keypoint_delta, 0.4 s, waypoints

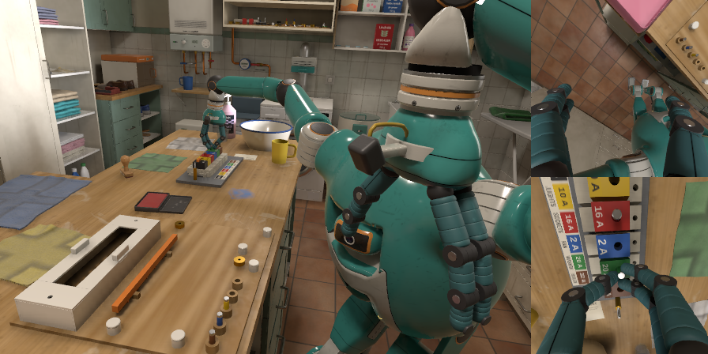R -193 398 1340, -8 100 2, -98 -8 19, 0, tips 0 -9 145, 12 10 147, -12 5 145. L 140 193 288, 0 100 0, -46 0 89, 126, tips 0 75 145, 12 -74 147, -12 -74 147. Base. Camera 485, 2 36 93, 100 -5 0

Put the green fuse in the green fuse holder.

R500502500t500503499i500493497m500500500 L500500500 B500500500
